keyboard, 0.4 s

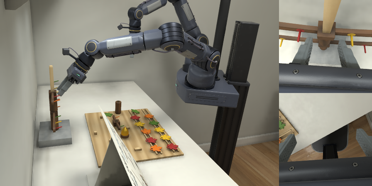R -17 305 1449, 0 100 0, 12 0 99, 110. L -305 379 970, -61 77 -20, -31 0 95, 46. Base. Camera 591, 2 36 93, 100 -6 0

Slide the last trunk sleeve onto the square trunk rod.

R> d1 L> d65 r10 w33 z3
